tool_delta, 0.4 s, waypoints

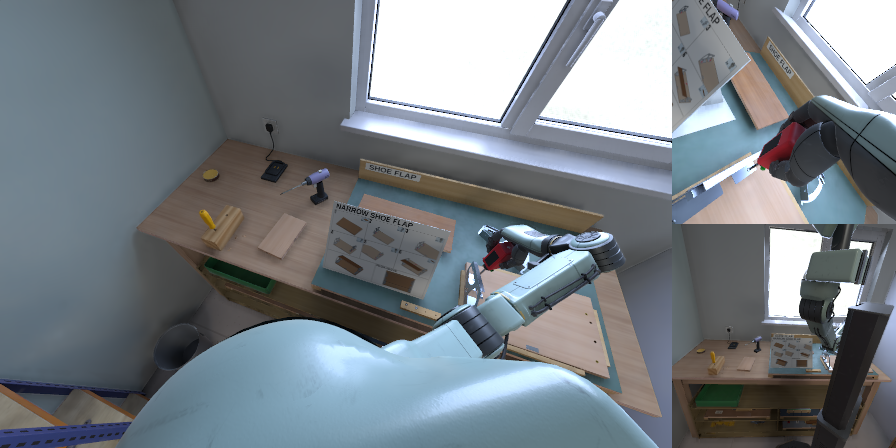R 511 695 387, 0 100 0, -18 0 98, 36, tips 20 28 149, 30 82 150, 9 83 150, -14 52 67. Base. Head -26 54. Camera 935, 0 80 59, 100 0 0

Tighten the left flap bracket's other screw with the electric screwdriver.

R500501503499500500485t503538487i498481494m499483493
